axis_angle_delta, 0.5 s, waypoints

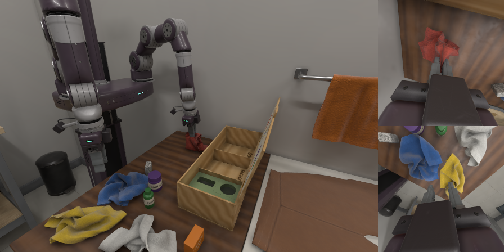R 333 -318 191, 0 0 -100, 71 -70 0, 36. L 405 157 107, 3 17 -99, 6 -98 -17, 9. Base. Camera 813 -585 532, -46 79 -41, 87 50 -1

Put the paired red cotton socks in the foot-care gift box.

right position: 0.0 0.0 0.0
left position: 0.3 -4.5 -4.0; rotation: -0.69 0.69 -0.23 0.2; gripper: 0.5
base: 0.0 0.0 0.1
